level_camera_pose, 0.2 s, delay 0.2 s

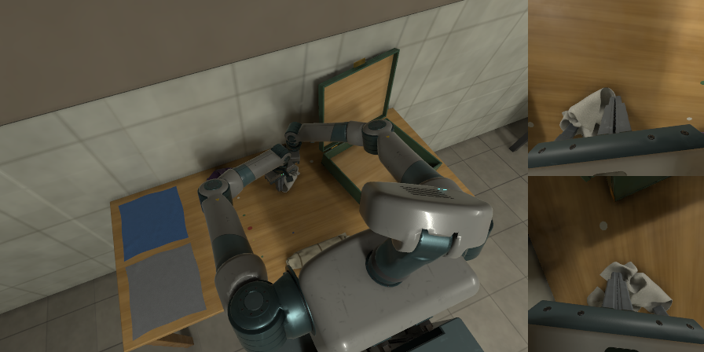R 92 1152 786, -1 100 0, 4 0 -100, 0. L 28 1145 667, 0 100 0, -82 0 -58, 2. Base. Camera 1168, -3 84 54, 100 4 0
R523788446499600500504500400000 L507786417500600500418500442002 B500500500

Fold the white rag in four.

R523789446500600500504500400005 L503778406500600500424500435003
